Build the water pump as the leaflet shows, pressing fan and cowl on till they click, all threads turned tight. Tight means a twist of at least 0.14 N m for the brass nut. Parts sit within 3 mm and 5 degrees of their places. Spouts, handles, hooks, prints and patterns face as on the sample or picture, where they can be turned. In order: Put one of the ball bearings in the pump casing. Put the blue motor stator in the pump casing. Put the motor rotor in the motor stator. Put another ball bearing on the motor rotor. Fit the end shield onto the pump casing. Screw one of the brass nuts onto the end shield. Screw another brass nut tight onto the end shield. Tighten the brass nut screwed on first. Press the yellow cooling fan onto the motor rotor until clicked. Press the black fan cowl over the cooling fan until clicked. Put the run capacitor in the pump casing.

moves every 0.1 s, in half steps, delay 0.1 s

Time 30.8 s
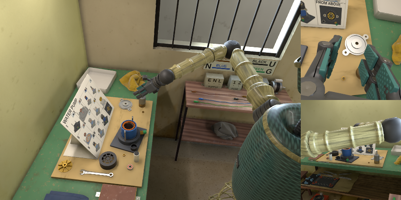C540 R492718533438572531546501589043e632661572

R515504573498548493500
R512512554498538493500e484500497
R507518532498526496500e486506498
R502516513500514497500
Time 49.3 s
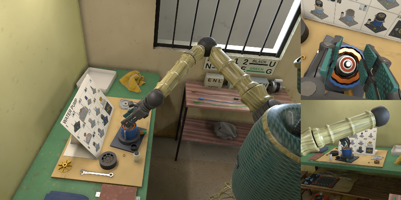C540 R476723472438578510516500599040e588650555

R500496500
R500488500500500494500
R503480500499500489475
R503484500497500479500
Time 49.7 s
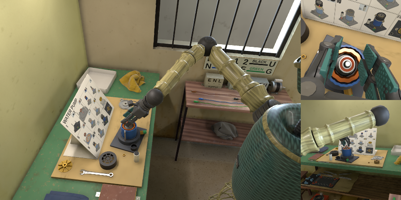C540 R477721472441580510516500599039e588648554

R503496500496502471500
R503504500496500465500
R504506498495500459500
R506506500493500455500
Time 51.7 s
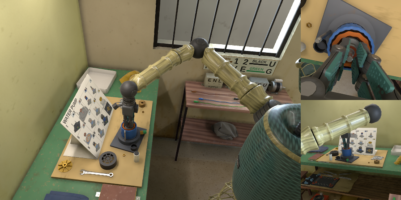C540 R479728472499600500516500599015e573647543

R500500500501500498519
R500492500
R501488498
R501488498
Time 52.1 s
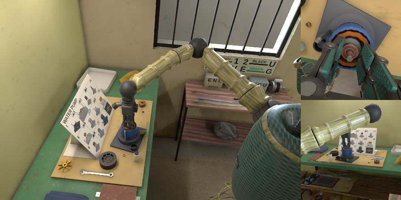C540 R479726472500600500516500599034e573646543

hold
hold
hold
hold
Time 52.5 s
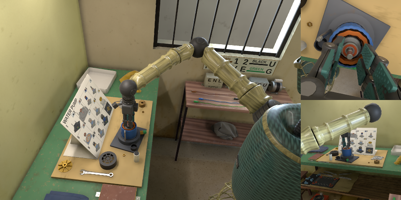C540 R479726472500600500516500599034e573646543

hold
R501482498
R500462500
R498450512500500506500
R495452527501500511500e530492520
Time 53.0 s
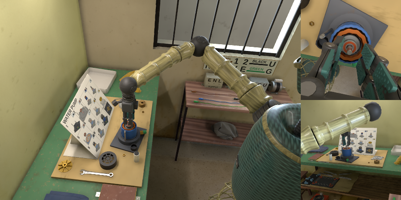C540 R479719473499600501516500599034e575643544

R490466555503500518500
R485490579503500524540
R482512592502500528540
R480528595504500529540
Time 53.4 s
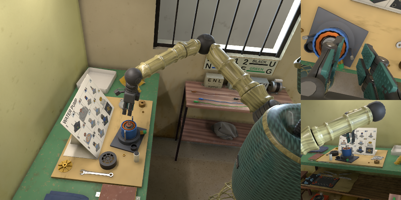C540 R476716489482598503516500599050e586645552

R479542593505498531540
R479550590505498531530
R479554590504500529500e559550542
R479556590504500529500e553554537
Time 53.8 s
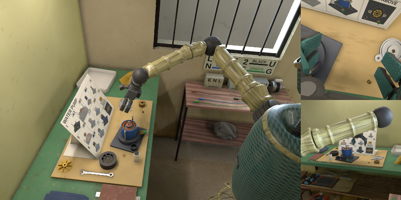C540 R472726509461592506515500599105e599654561

R480558588504500529500
R482556587504498529500
R483554588503498531500
R482550590503500531500
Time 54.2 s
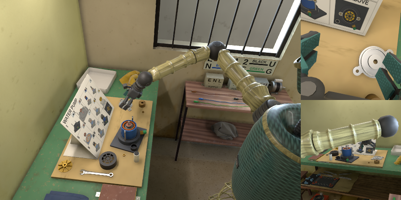C540 R468738529442581508514500599105e610664567

R484548584504500527500
R487542571503500524500
R493532549502500520500
R498526524502500513500
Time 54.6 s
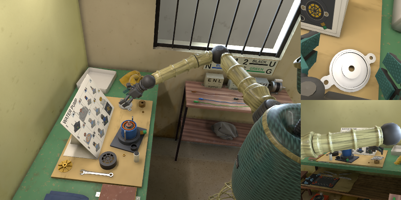C540 R466747545429570510514500599105e617672570

R499514507
R498504499500500503500
hold
hold
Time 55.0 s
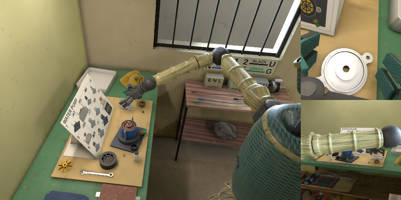C540 R465749546427568510514500599105e618673570

R500512500
R500524500
R500526500
R501520498
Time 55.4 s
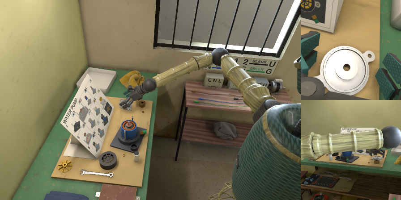C540 R465753546427568510514500599105e617675570

R501512498
hold
hold
R500500497500500500479
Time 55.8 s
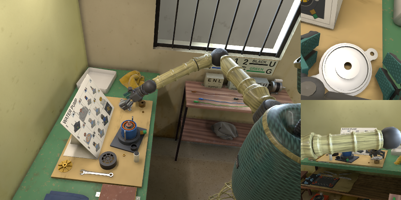C540 R466755546427568510514500599105e616675570

hold
hold
hold
R500500500
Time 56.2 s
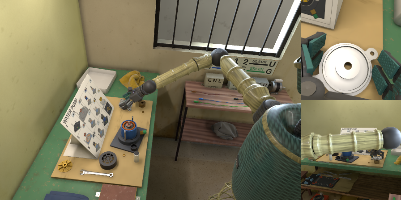C540 R466755546427568510514500599090e616675570

R500500500500500500493
R500500500500500500504
hold
hold
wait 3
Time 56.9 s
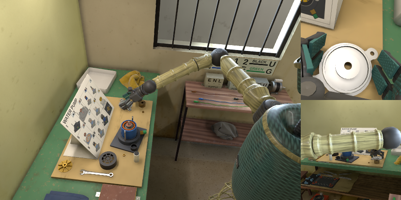C540 R466755546427568510514500599090e616675570

hold
R501484493500502500500
R502470486500506500500e504496501
R504456464500514500500e494494498
R509452442501520498500e485494496
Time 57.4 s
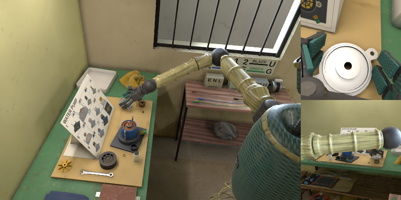C540 R466750543428568514519500598090e616674570

R508444426501524498500
R507442420501526498500
R506440419501528498500
R504436417498530499500
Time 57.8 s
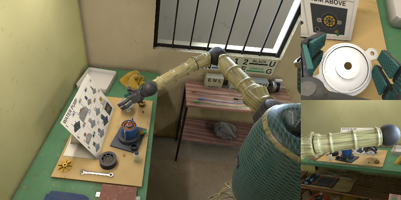C540 R468738527432568528538500593090e608671567

R504434417498530499500
R506434419501530498500
R507436417501530498500
R509440416500530500500
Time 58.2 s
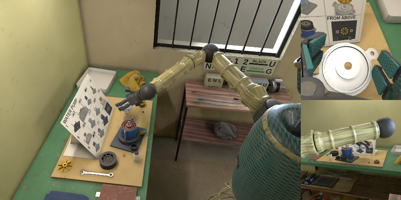C540 R469725510441569542558500582090e594663560

R514446412500530500500e422470450
R517452409501532498500
R521464407503532500500
R525476406502530501500
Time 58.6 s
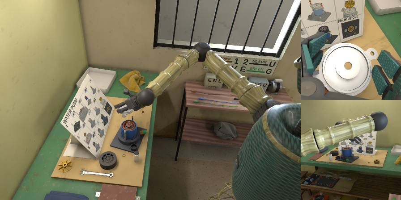C540 R472715491452569554575500566090e577656549

R528494414502526501500
R527510428503522500500e440482444
R516520453503516500500e456468450
R508520475500510500500e477466468
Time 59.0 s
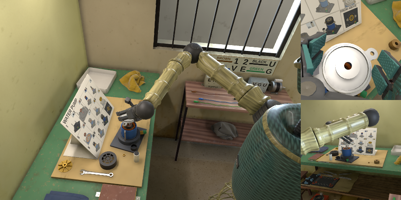C540 R477716476461567563585500553090e564651537

R505512491e493480486
hold
R501500498
hold
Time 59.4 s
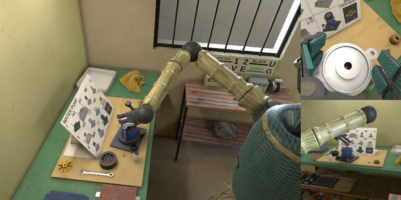C540 R477718475462568563585500552090e563649535

hold
hold
R502506501
R502514501500502500500
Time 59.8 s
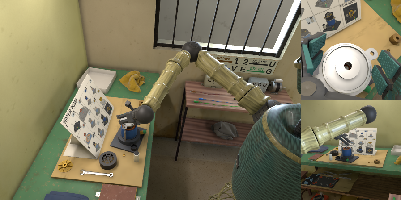C540 R477718474462568563585500552090e563649535

R503522500
R501526498
R501526498
R500522500
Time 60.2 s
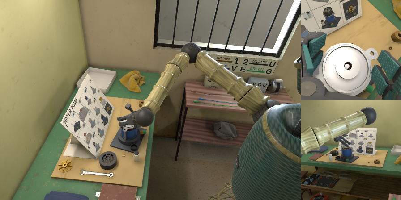C540 R478724474462568563586500551090e561652535

R500514500
R500506500500500500500
hold
hold
R500506500
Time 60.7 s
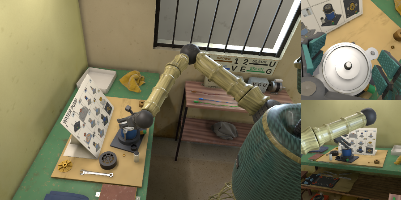C540 R477726474462568563586500551090e561653535

R499514502
R500518503
R499520504498500499500
R499518504
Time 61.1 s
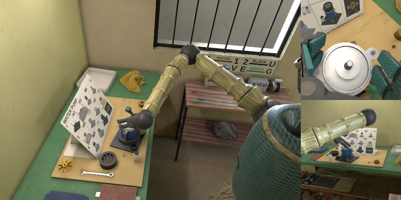C540 R477728474462568563586500551090e561654535

R499524504
hold
hold
R500516503
R502508501501500498500
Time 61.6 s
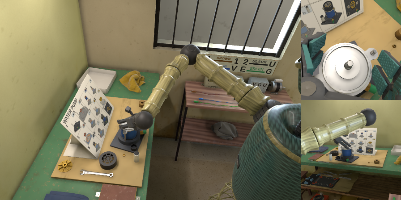C540 R477728474462568563586500551090e561654535

R500502500
R500500500503500500512
hold
hold
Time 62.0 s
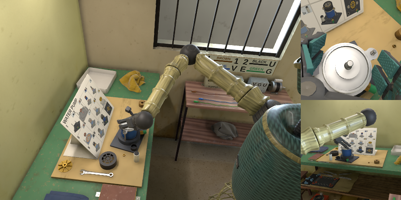C540 R477728474462568563586500551099e561654535

R501498498
hold
hold
hold
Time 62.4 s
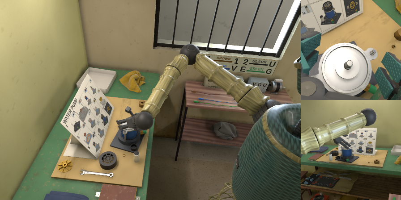C540 R478728474462567564586500551102e560653535

R500482500
R500464500
R503454503496496499500
R509452511494492498500
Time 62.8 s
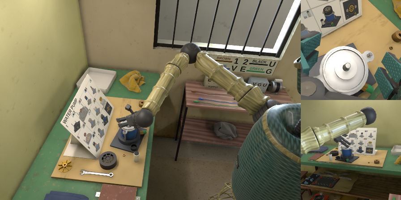C540 R478721475462568562585500552102e563650536

R524460528489484491500
R535472545485476487460
R542486559480470483460
R545500564479466482460e617530588
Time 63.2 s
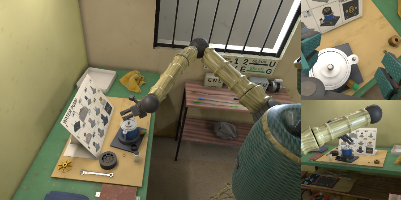C540 R485715483459578548575499566090e580649549

R542512565478466479460
R538524564481466476460
R532534561484464476473
R528542560484464476500
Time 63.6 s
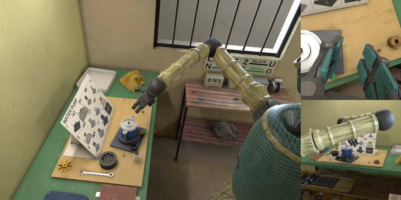C540 R493720497463590525555499584022e603656563

R525548560485466474500
R523554559489464473500
R521558559492464472500
R516560561492464472500e519532511
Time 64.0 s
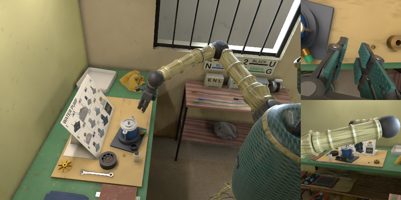C540 R499732511478597508530500595023e614662568

R517564564495464472500
R517566564498466472500
R513558556498470475500
R509550545500474479500
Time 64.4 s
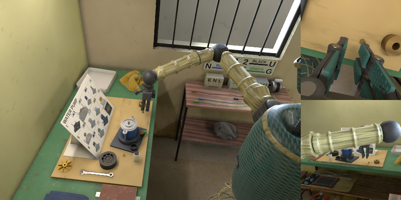C540 R503745525497600500505500600023e614668569

R508540528502480486500
R506530515502488491500
R502514504
R500502500
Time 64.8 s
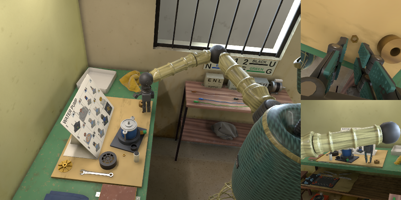C540 R504752529505600500495500600023e611669568

hold
hold
R498508499
R498516499
R500518500
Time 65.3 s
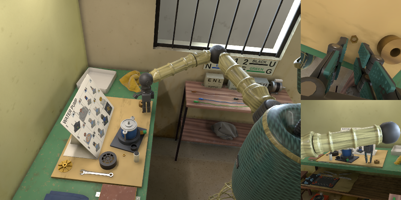C540 R504754529505600500495500600023e611670568

R500514500
R500508500
R500504497
hold
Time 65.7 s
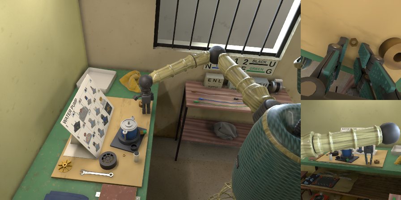C540 R504756529505600500495500600023e610670568

R501500498500500500484
R500498500
hold
hold
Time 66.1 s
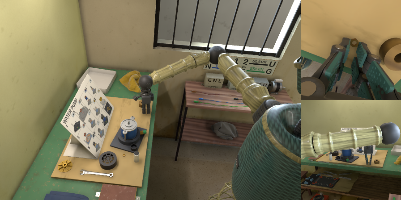C540 R504756529505600500495500600012e610670568

hold
hold
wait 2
R498484496500494500500
R496470492500486500500
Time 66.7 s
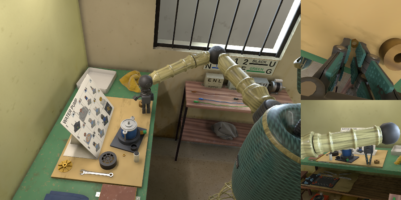C540 R504756529505600500495500600012e610670568

R488460477501470498500
R480456462501454498500e471490488
R472452456500444500500
R471452454500438500500
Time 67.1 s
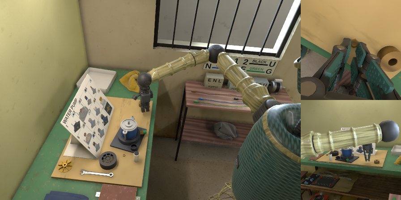C540 R500747523505600502468500595012e605667566

R471448454500436500500
R469448456500436500500
R471448457500436500500
R471448457500436500500
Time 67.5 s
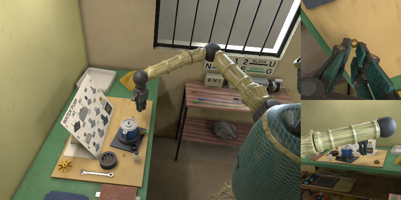C540 R493736514504600504427500569012e598661562

R471450454500436500500e463486479
R472452450500434500500
R474458447500434500500
R477462444500438500500
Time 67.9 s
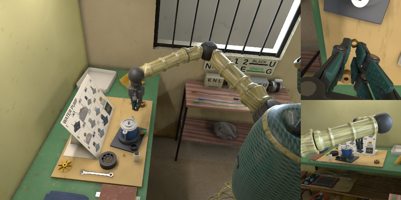C540 R487726504501600505403500525012e590658558

R480474446500444500500
R483486452500450500500
R489502467500466500500
R496514483500480500500
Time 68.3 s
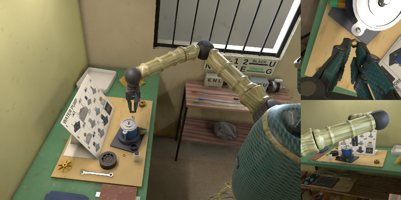C540 R482721493499600506401500485012e584655553

R500512494
hold
hold
hold
